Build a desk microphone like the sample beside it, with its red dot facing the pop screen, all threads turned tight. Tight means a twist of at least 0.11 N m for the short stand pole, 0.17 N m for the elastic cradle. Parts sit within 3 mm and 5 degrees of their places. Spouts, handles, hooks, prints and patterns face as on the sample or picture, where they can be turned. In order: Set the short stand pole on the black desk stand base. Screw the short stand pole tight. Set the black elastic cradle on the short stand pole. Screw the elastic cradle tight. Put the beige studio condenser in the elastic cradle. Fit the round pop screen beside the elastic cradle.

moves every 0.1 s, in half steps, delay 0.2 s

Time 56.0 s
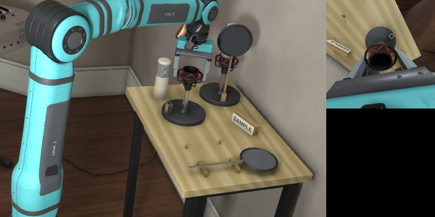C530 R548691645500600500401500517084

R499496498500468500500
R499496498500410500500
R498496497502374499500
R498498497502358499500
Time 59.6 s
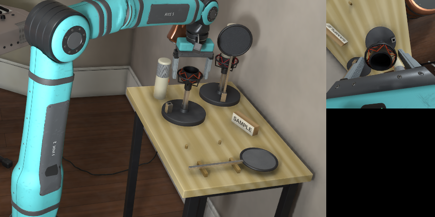C530 R548692644500600500405500469096

R499496498500356500500
R499496498500356500500
R498498497500356500500
R498498497498364501500
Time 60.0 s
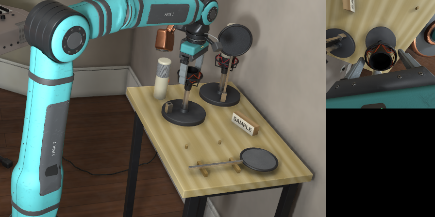C530 R548692645500600500459500409096

R498498497498404501500
R499496498500448500500
hold
hold
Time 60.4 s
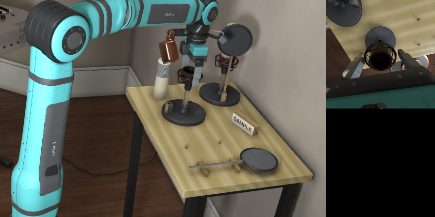C530 R548692644500600500535500406096

hold
hold
R499498498500548500460
R499498498500594500460
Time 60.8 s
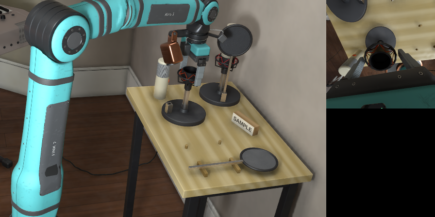C530 R548691644500600500542500409096

R499498498500632500460
R498498497500640500490
R498498497500642500490
R499498498500644500490
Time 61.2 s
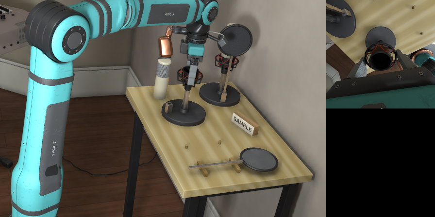C530 R548692645500600500491500400084

R499498498500644500500
R499498498500644500500
R499498498500642500500
R499498498500644500500
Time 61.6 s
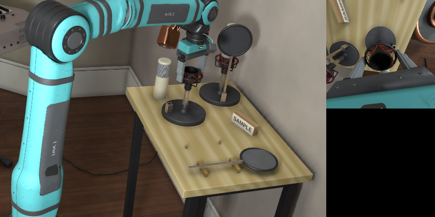C530 R548692644500600500420500440084

R499498498500644500500
R499498498500636500500
R499498498500596500500
R499498498500544500511
